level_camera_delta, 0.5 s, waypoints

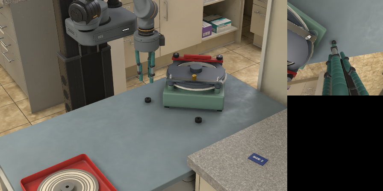R -12 871 1539, -1 100 1, -38 0 -92, 37. Base. Camera 993, -2 53 85, 100 3 0

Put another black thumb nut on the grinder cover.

R499587499500440500500 B500500500
